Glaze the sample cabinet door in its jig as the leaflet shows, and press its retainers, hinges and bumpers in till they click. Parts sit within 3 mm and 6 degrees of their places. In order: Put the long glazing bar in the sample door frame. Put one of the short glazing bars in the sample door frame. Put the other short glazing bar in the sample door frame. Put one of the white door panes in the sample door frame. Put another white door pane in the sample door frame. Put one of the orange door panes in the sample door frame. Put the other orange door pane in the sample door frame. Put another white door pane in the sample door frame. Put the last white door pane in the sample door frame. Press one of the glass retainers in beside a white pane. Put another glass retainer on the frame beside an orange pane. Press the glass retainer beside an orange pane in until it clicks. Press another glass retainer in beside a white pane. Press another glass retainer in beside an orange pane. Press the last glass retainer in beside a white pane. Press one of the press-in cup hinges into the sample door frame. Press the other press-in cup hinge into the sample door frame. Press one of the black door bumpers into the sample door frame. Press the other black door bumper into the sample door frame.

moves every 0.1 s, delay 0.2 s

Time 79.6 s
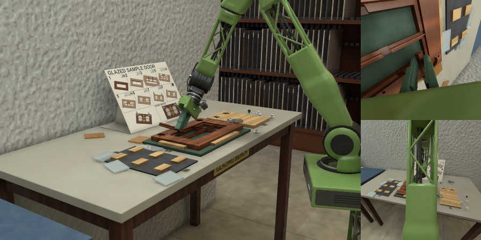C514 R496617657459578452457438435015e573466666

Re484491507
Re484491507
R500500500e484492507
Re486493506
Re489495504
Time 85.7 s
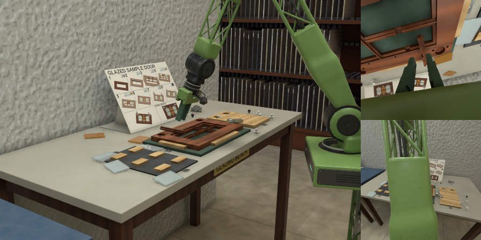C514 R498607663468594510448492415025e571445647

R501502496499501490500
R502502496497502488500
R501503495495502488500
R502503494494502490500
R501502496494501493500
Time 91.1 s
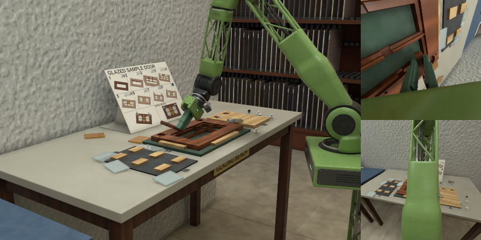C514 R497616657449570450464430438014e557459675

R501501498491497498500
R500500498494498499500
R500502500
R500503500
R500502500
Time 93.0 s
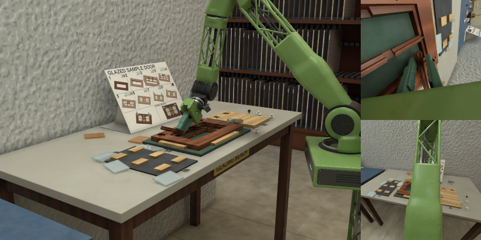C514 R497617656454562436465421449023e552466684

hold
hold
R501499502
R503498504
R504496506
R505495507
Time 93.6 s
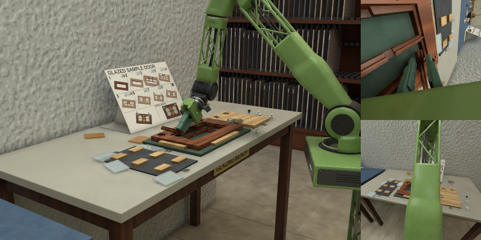C514 R498617657454562436465421449023e552466684

R505491506
R504488505
R502491503
hold
hold
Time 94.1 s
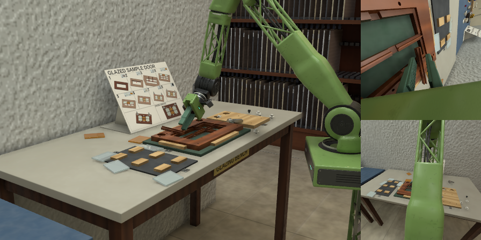C514 R500612660454562436465421449023e557463685

hold
R500498501502501501500
R500497503505502501500
R500497503509503502500
R499498504512504502500
R499497505515505502500
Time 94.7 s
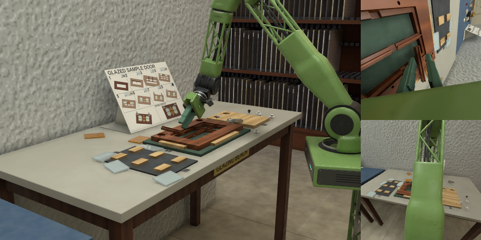C514 R500611661453563439465423447023e559461684

R499497505517505502500
R499498505519505500500
R499498504519504499503
R499497504519503498500
R499498504518503496500
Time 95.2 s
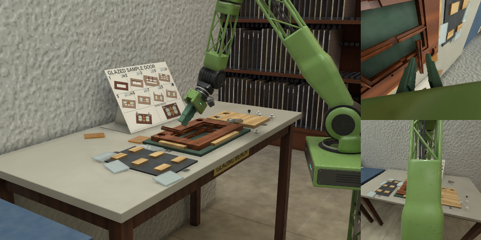C514 R499610663447576463462439430023e566452672

R499497503518502494500
R499497502517502492500
R499497501514502491500
R500498501511502491500
R499499502510502492500
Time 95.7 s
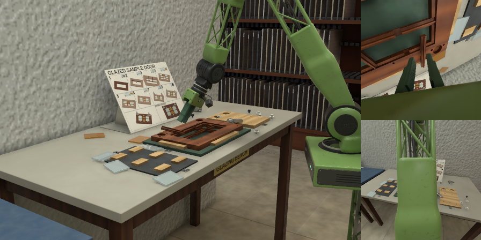C514 R499609665453588492455469416026e570446657

R499499501507501493500
R500499499504501493500
R500499497502501493500
R501499497502501492500
R501499499501501491500
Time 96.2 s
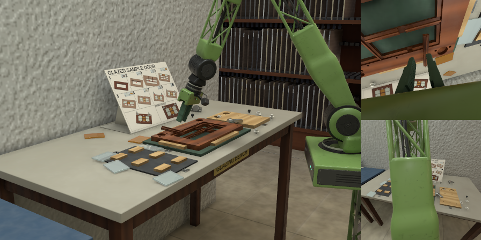C514 R499608665466594507450488414026e570445650

R500499498500502489500
R500500496498503486500
R500500494496503487500
R500501494494502489500
R501501495495501491500
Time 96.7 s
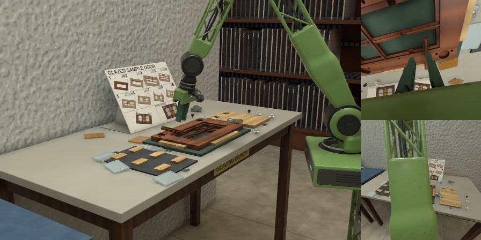C514 R499608664485598509446499416026e567447647

R500502498496501494500
R501501498497501497500
R500501499498501498500
hold
hold
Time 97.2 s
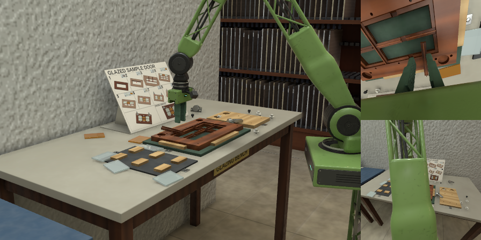C514 R500609661499600501444500417026e563449649

R501499500
hold
hold
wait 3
R499504499500503500500
R498508498500506500500
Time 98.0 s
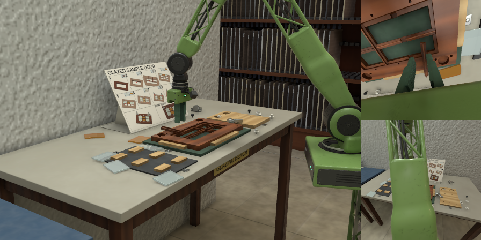C514 R499609661500600500443500418026e563449649

R497512496500508500500
R497513496500508500500
R498515498500505500500
R499516499500502500500
R500513500
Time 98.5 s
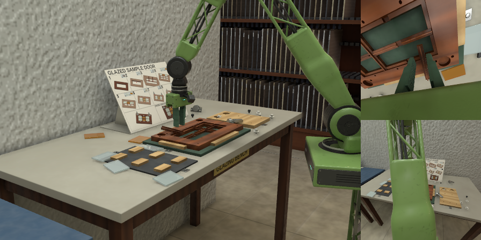C514 R498613660500600500435500424026e559452649

R500510500
R500507500
R500504500
hold
hold
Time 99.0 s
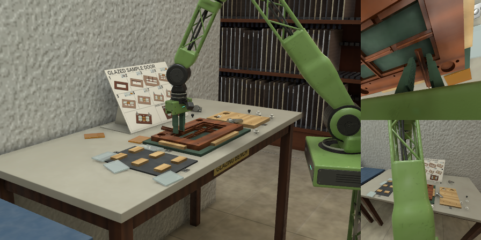C514 R498620660500600500433500425026e554456650

R500500500500500500482
hold
hold
hold
hold
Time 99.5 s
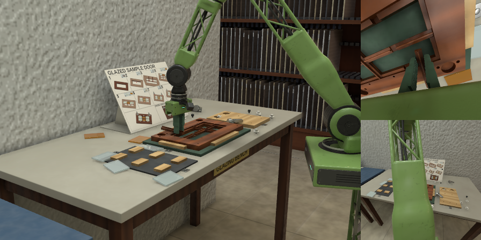C514 R498620660500600500433500425014e554456650

hold
R500500500500500500504
hold
hold
hold
hold
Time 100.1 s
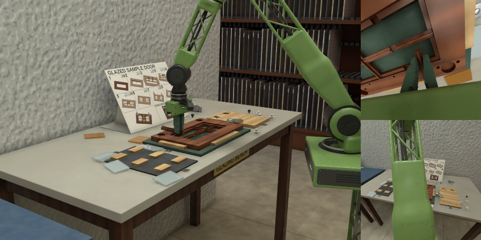C514 R498620660500600500433500425013e554456650

R502495500
R505489499500499500500
R514487499500498500500
R523489499500496500500
R530494498500495500500
R534499497500495500500
R531504498500495500500
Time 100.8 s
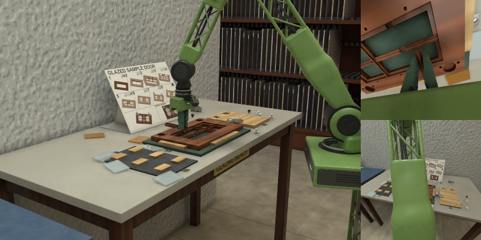C514 R504615659500600500436500423013e560451649

R526505499500496500500
R518506499500497499500
R512506499
R506505500500499500500
R502503500
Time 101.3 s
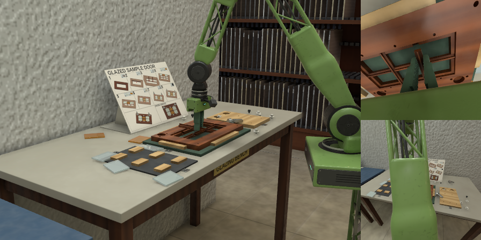C514 R519617658499600500442500418013e566448649

hold
hold
R500501500
hold
R500500500
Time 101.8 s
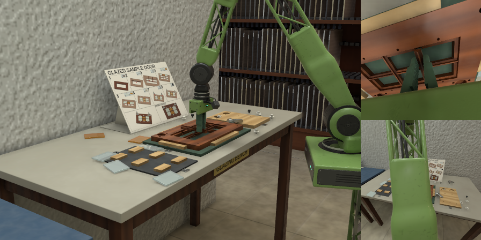C514 R520618658499600500443500418013e565448649

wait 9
R500501500
R500503500
R500504500
R500505500
R500505500
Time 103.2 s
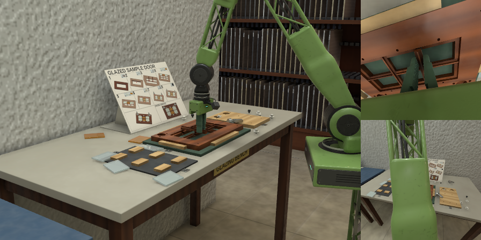C514 R520619658500600500443500418013e564449649

R500505500
R500504500
R500505500
R500505500
R500505500
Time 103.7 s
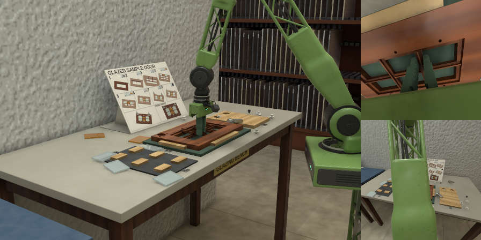C514 R520622658500600500443500418013e562450650

R500505500
R500504500
hold
R500500500
hold
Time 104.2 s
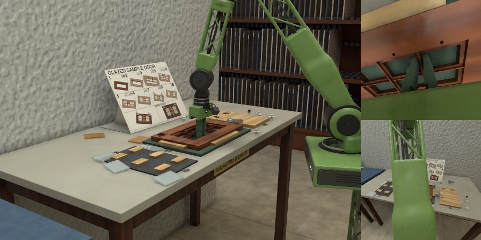C514 R521624658500600500443500418013e559452650

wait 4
R500500500500500500510
R500500500500500500509
hold
hold
hold
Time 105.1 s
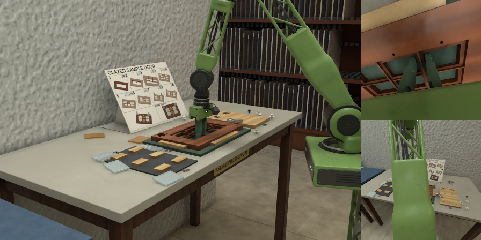C514 R520624658499600500443500418022e559452650

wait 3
R500486500
R498474498500500500540
R488472491500500500540
R473480484500500500540
R462485478500500500540
R457488474500500500540
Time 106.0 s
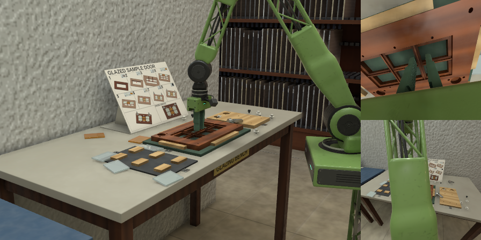C514 R517615656499600500443500418022e566447648

R454493473500500500540
R454495472500500500540
R454496472499500500540
R454497472499499500536
R454498472
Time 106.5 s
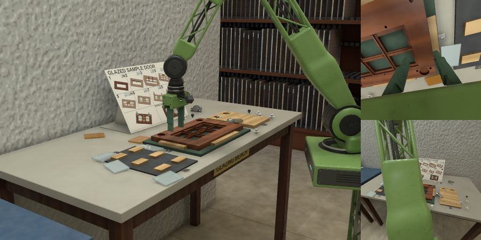C514 R493609641500600501443501418065e560450638

R453499471500500501500
R454500472
R454500473
R453500472
R453501472
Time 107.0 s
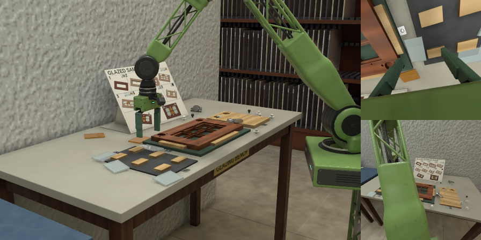C514 R468608626500600500443500418094e547459629

R454503472
R455504473
R461505476
R469505480
R477504487
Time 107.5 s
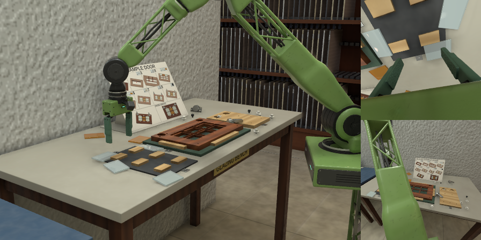C514 R443610611500600500443500417094e533472621

R484505491
R491504495
R497504497
hold
hold
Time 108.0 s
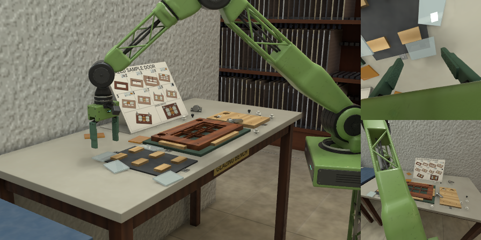C514 R433612605500600500444500417094e526480617

R499500500
hold
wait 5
R501504500
R501508500
R500512500
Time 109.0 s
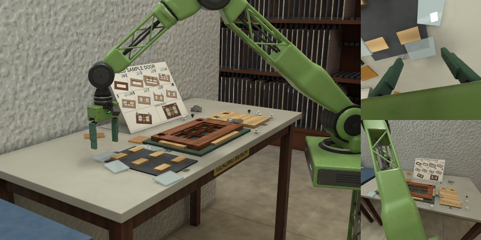C514 R433612605500600500444500417094e526481616

R500513500
R500515500
R500516500
R500514500
R500510500
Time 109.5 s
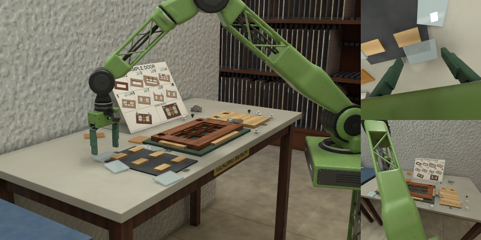C514 R433618605500600500444500417094e523483616

R500506500
R500503500
R500501500
R500500500500500500482
hold
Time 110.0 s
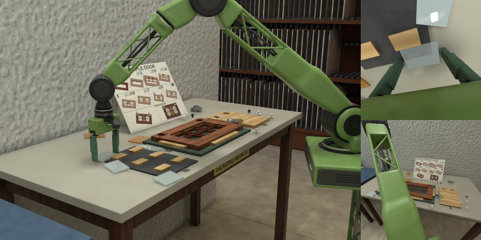C514 R433624605500600500444500417094e521486616

hold
hold
hold
hold
R500492500
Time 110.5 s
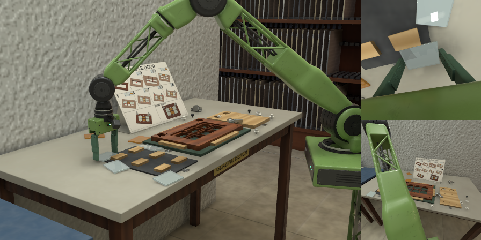C514 R433624605500600500444500417082e521486616

R502484501
R509481506
R518485514
R528488523
R537490529
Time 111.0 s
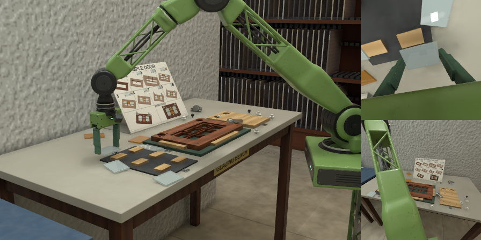C514 R436618607500600500444500417082e524482617

R541493533
R542495533
R541496533
R541497532
R541498533
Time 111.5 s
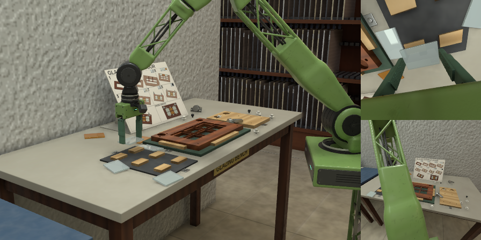C514 R456614623499600500444499417082e536469626

R541499533
R542500533
R542500532
R541501532
R540502532
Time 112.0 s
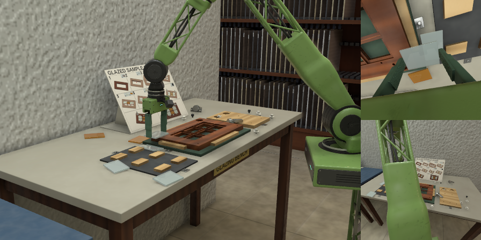C514 R479613641499600500444499417082e548459636

R535503528
R529502523
R520503516
R514503511
R508503506
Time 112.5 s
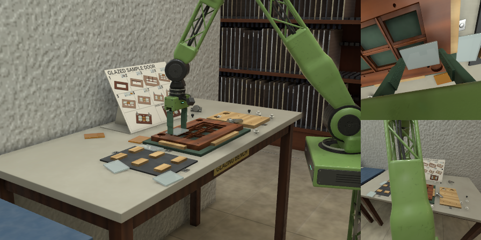C514 R498615656500600500444500417082e557453646

R504503503
R501501501
hold
hold
hold
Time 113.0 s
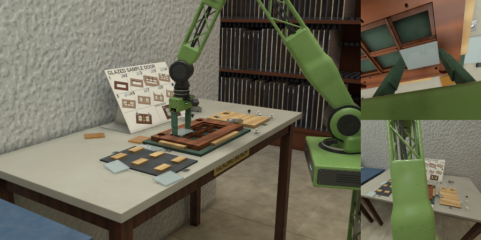C514 R501616659500600500444500417082e558452648

R500500500
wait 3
R499501500
R499503500
R499503500
R500503500
R500503500
R500503500
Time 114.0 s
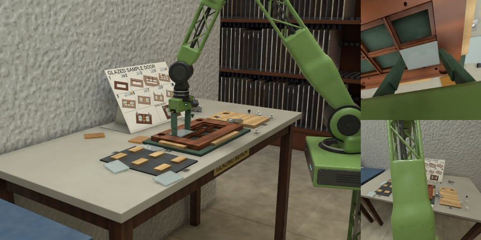C514 R500617659500600500444500417082e557453649

hold
hold
hold
R500500500500500500510
R500500500500500500505
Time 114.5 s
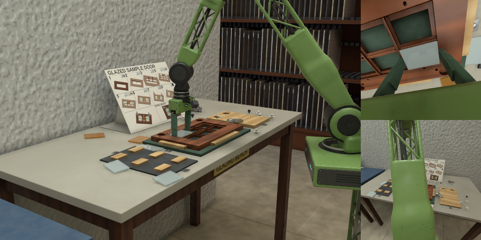C514 R501618659500600500444500417082e557454649

hold
hold
hold
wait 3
R499496499500499500500
R498491498500496500500
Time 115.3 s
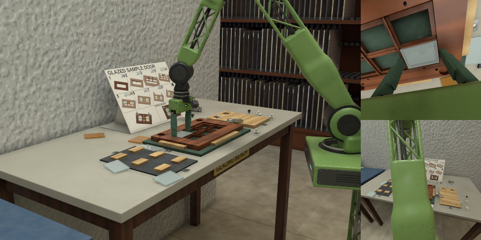C514 R501618659500600500444500417087e557454649

R495488496500491501500
R492489494500487501506
R491490492500484501500
R489492490500483502500
R488494490500482502500
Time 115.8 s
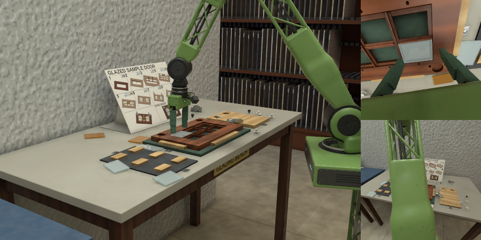C514 R498613656499600500457499410092e559452647

R488496490499482502500
R488497490499482502500
R488497490500482502500
R488498489500482502500
R489499490499482502500
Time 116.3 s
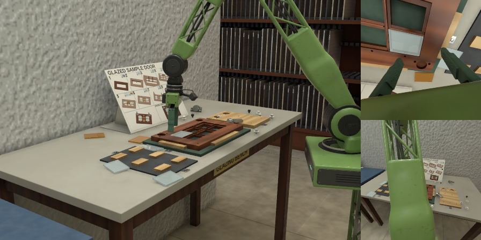C514 R492610651495600498490497401093e560451644

R489500490499482502500
R489500490500482502500
R488500490500482502500
R488500490499482502500
R489500490499482501500
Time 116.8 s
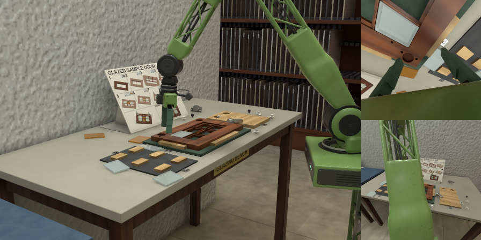C514 R485609645493600496524497403093e557452642

R489500490500482502500
R488502489500482502500
R488503489499482502500
R488503489499482502500
R488503489500483502500
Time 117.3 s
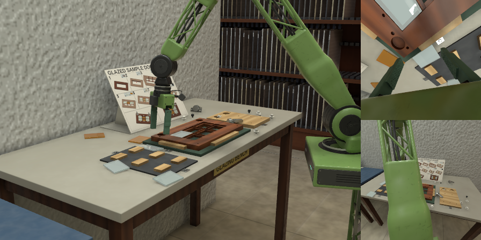C514 R479610640492599492556498417093e554455639

R489503489500485502500
R491504491499488501500
R494504495499491501500
R495504497500493501500
R498503498
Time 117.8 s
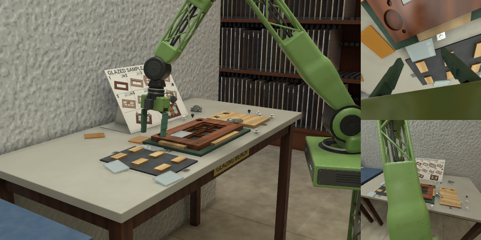C514 R473612634492599489577499436093e550458637

R499502499500498500500
hold
hold
hold
hold
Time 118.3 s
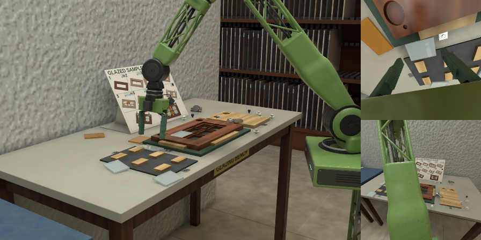C514 R472613634492599489580499441093e548459637

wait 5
R500504499
R500508498
R499512498
R499513498
R499515498
R499516498
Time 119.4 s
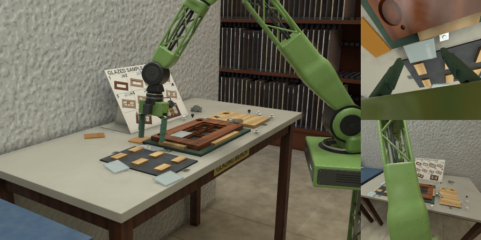C514 R472617633492599489580499440093e546460637

R499513499500500501500
R499509499
R500506499
hold
R500501500
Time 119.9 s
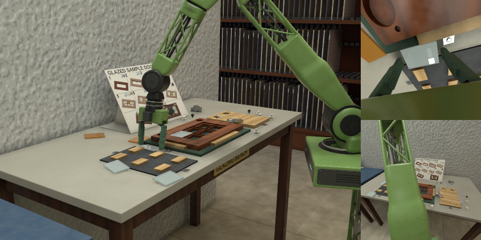C514 R472623632491599489580500440093e541464637

R500500500500500500483
hold
hold
hold
hold
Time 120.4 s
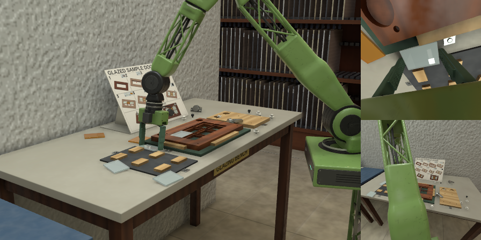C514 R472624632492599489580500440083e541465637

hold
R500500500500500500493
R500500500500500500504
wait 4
R500492500
R500483500500501500500
R502472502500502500500
R504467505500505499500
R512471514500510499500
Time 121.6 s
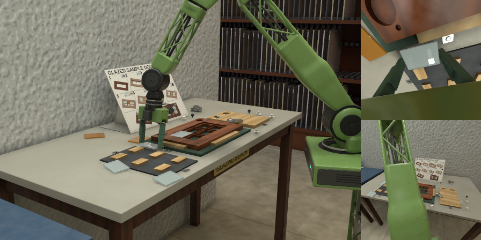C514 R472621632491599489580500440082e543463637

R519482523500515498500
R523490528500518498500
R524494528501518498500
R523496527501518498500
R522498526500517498500
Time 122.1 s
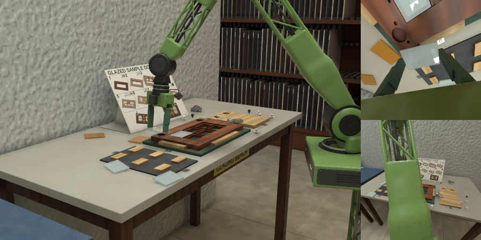C514 R479608641491599490565498424082e555454641

R522498525500517498500
R521500524501518498500
R521500524501518498500
R520500524501517498500
R521501524500518498500
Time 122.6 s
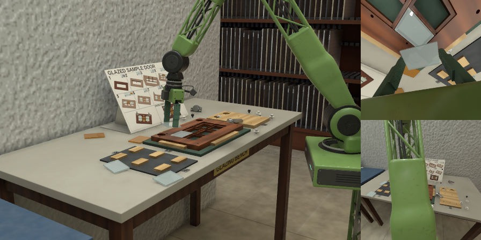C514 R491607655492599494536497407082e562450648

R521502523500518497500
R521502524501517497500
R520502523501517498500
R521502524501518498500
R521503524500518498500
